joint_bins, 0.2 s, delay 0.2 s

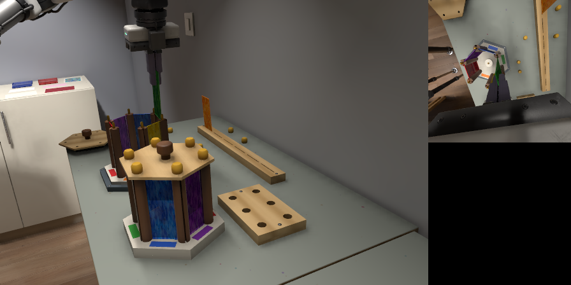R joints -64 111 80 115 70 96 29, 656 47 234, -2 13 -99, 99 15 0, 1. Torso joints 624. Base. Camera 551 -798 388, 25 90 -35, 96 -29 -5

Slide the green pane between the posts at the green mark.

128 127 129 129 129 127 128 0 128 128 128 128
